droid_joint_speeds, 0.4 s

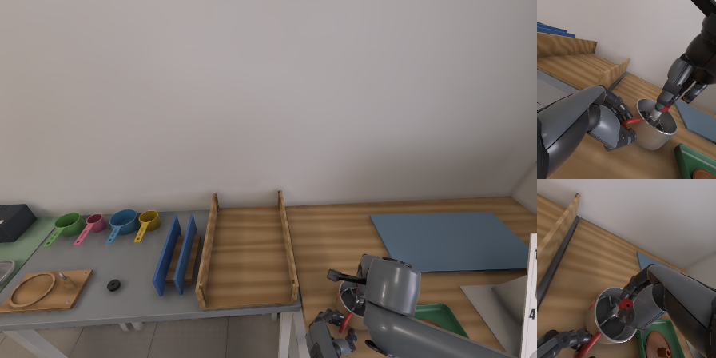R joints 25 62 -57 132 15 -84 92, 485 -180 92, 1 1 -100, 95 -32 1, 16, tips 15 30 123, 25 61 124, 6 64 125, -14 43 57. L joints 12 13 -80 94 -53 -73 161, 415 -137 44, 57 -65 -50, -75 -66 1, 18, tips 17 -30 123, 25 -64 125, 6 -64 124, -13 -40 67. Torso joints 719. Base. Camera 137 9 649, 81 8 -59, 10 -99 0

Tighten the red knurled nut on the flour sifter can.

[0.08, -0.27, -0.01, -0.12, 0.01, -0.52, 0.43, 0.98, 0.004, 0.001, 0.000, 0.000, 0.000, 0.000, 0.000, 0.000, 0.000, 0.000, 0.000, 0.000, 0.00, 0.00, 0.00, 0.00, 0.00, 0.00, 0.00, 0.81, 0.000, 0.000, 0.000, 0.000, 0.000, 0.000, 0.000, 0.000, 0.000, 0.000, 0.000, 0.000, 0.000, 0.000, 0.000, 0.000]
